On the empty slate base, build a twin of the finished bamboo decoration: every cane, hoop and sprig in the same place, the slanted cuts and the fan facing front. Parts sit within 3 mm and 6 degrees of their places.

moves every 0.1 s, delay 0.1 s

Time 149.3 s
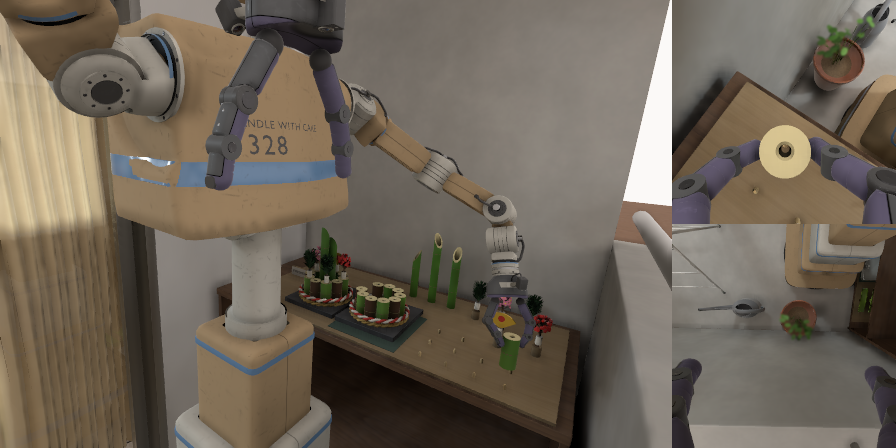C514 R490507331500600500559500581126t500426646i500574647e438436316 L604606440501588453400501499031t500525646i500477646e566520504

L473472530500509501500
L466480538499512501500
L463484542499513501500
L463486542499513500500
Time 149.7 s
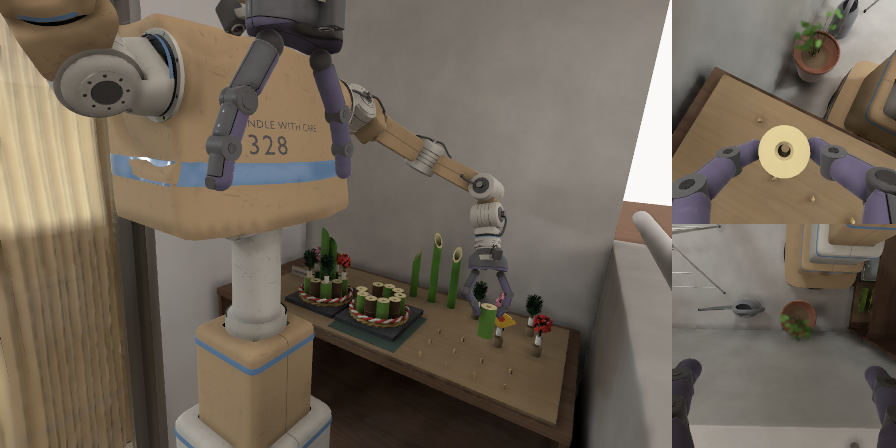C514 R490507331500600500559500581126t500426646i500574647e438436315 L593596455494589454401500513031t500525646i500477646e563511520

L463488541500513500500
L463490540500513501500
L463492541500513501500
L463494543500514501500
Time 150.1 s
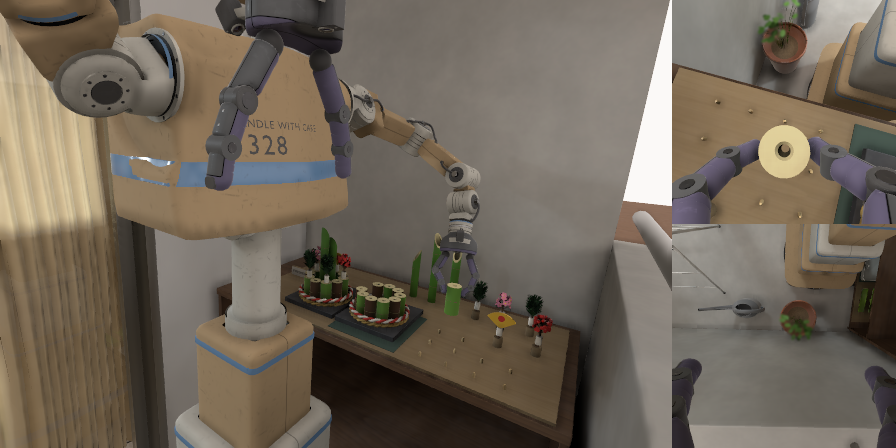C514 R490507331500600500559500581126t500426646i500574647e438436315 L578591473486589456405500531031t500525646i500477646e557497534

L462497543499514501500t500493498i500511497
L462498542499513501500t500494498i500509497
L464500541500512500500t500497499i500505499
L463501541500513500500
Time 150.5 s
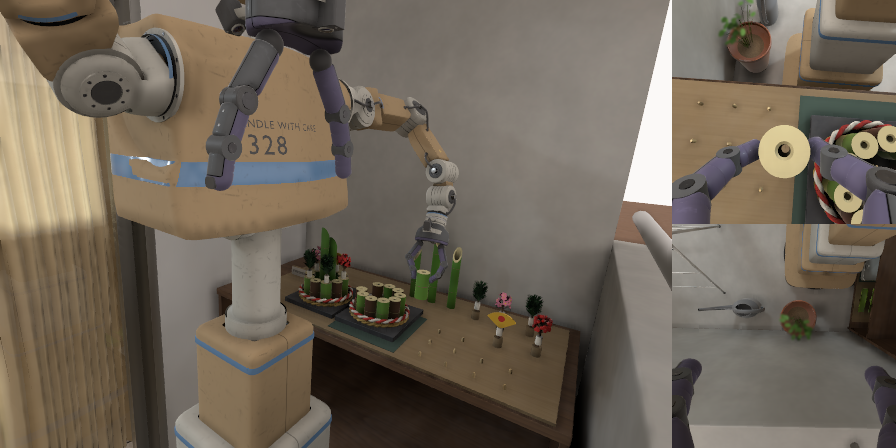C514 R490507331500600500559500581126t500426646i500574647e438436315 L562590492477588459413500549031t500525646i500477646e552483539

L463502540500513501500
L463503541500513501500e494493503
L463505542500512500500e496495502
L464506540500512500500t500495499i500507498e497497502
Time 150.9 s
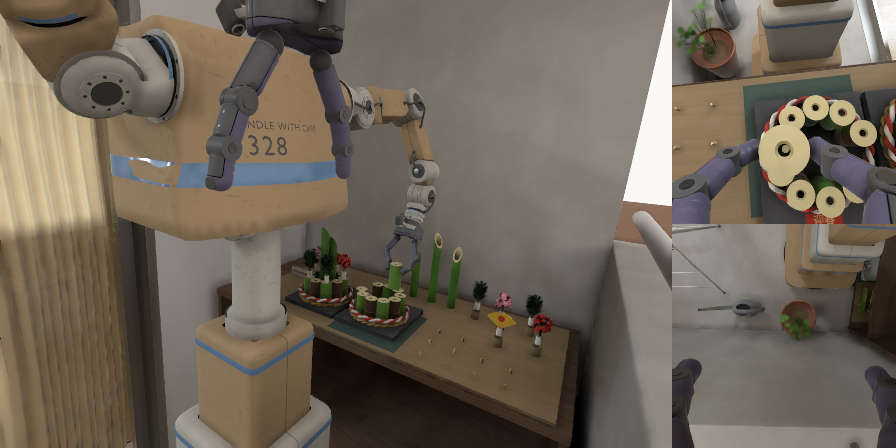C514 R490508331500600500559500581126t500426646i500574647e438436316 L547592510469588464424500565032t500525646i500477647e550476541

L465506539501512500500i500508498e499501501
L467506536501511500500t500494498i500510497
L474504528501509500500t500493498i500511497
L480503521500507500500t500496499i500507498
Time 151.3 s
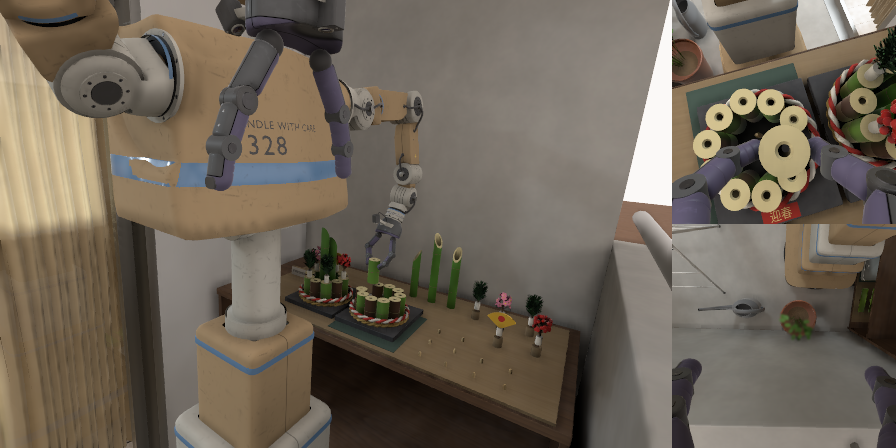C514 R490507331500600500559500581126t500426646i500574647e439436316 L533595527464588470436500577031t500525646i500477646e549476541

L489501510t500497499i500505499
L496499503501501500500
Lt500496499
hold
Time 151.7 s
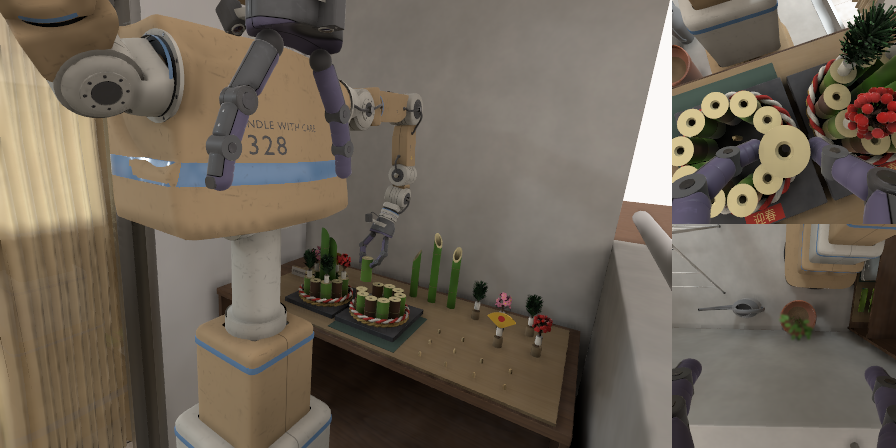C514 R490507331500600500559500581126t500426646i500574647e439436316 L530596531462588472440500580032t500525646i500477647e549477541

hold
hold
L498508500500500499500
L498517499499500498500
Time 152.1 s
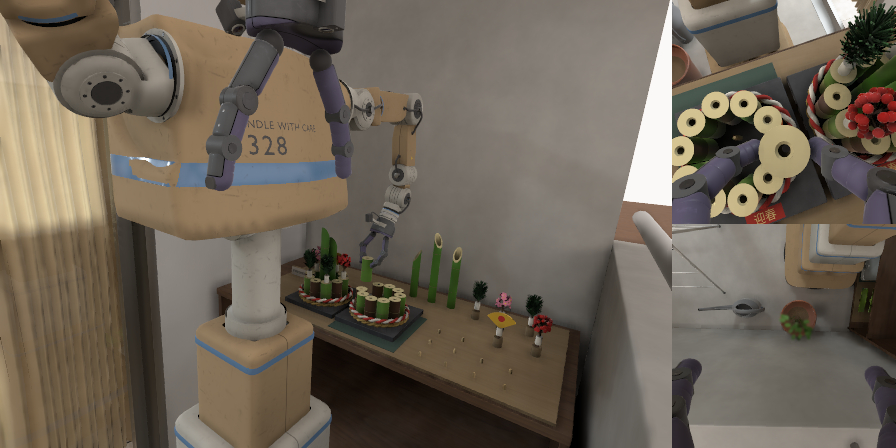C514 R490507331500600500559500581126t500426646i500574647e439436316 L530597531463588472440500580032t500525646i500477647e549477541

L499521498
L500522497t500495499i500507498
L502520495t500496499i500505498
L503517494t500495499i500507498
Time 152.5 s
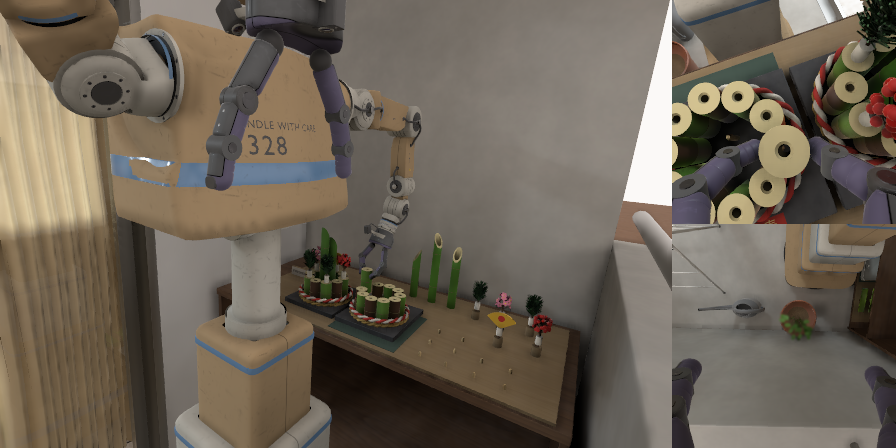C514 R490507331500600500559500581126t500426646i500574647e439436316 L530607530463588471440501580032t500525646i500477647e549486541

L502517496t500496499i500505499
L500518499
L499517500
L498515500
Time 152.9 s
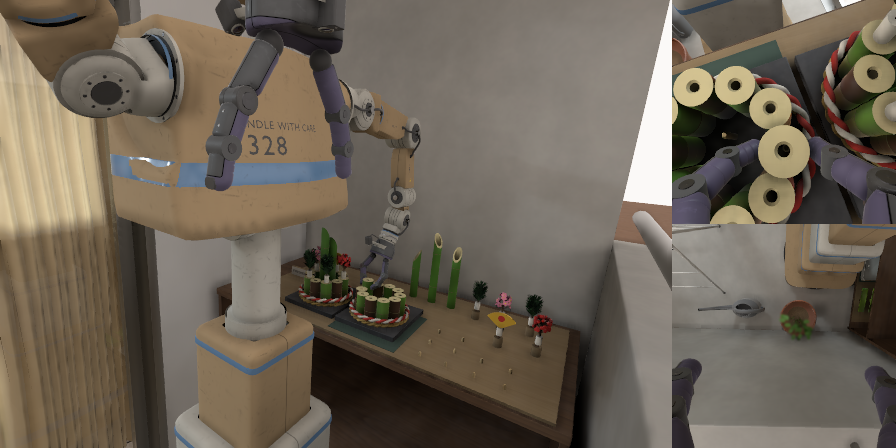C514 R490507331500600500559500581126t500426646i500574647e439436316 L531615529463588471440501580032t500525646i500476647e549494541

L498508500
L499502499
hold
L499498500
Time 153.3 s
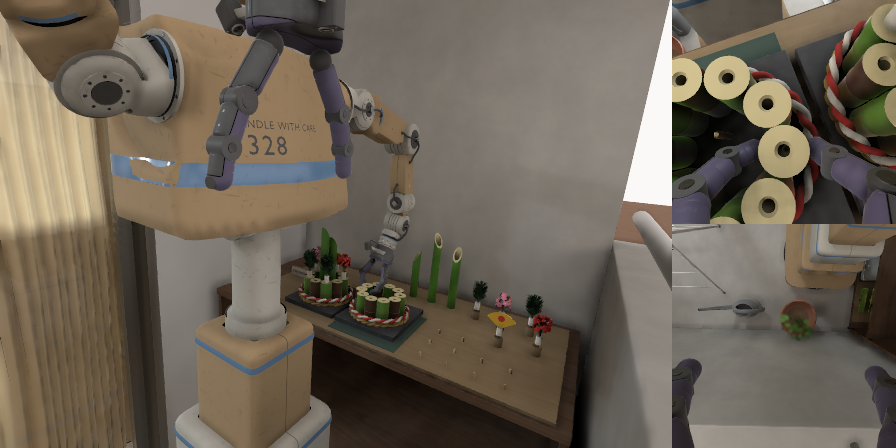C514 R490507331500600500559500581126t500426646i500574647e439436316 L531618529464589471440501580032t500525646i500476647e549499540

Lt500497500i500504499
Lt500499500i500501500
Lt500501500i500499500
Lt500502500i500497500
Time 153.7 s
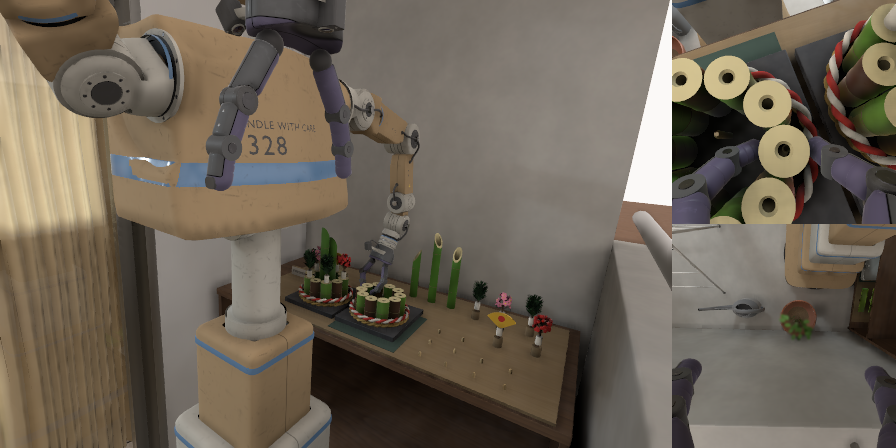C514 R490507331500600500559500581126t500426646i500574647e439436316 L531618529464589471440501580033t500526646i500476647e549499540

Li500498500
hold
L499497500i500499500
L499486500
L500475499501500499500
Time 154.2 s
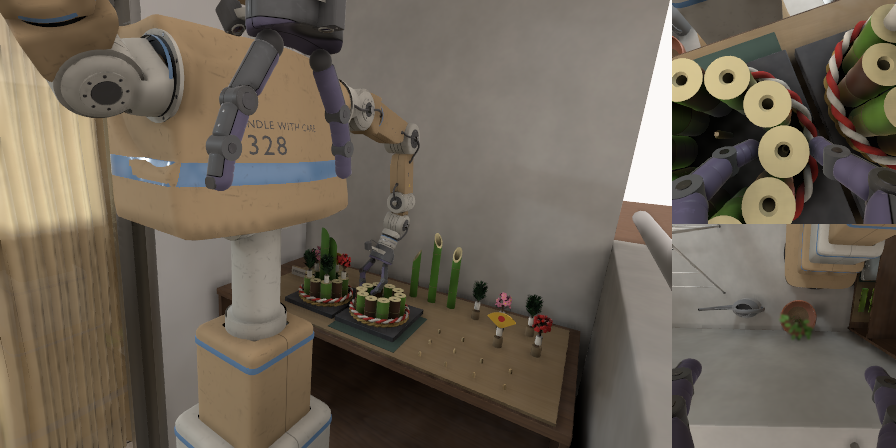C514 R490507331500600500559500581126t500426646i500574647e439436316 L531618529464589471440501580037t500527646i500474647e549498540

L508469499502501497500
L519468498504502495500
L533473496506504492500
L545481495509505488500
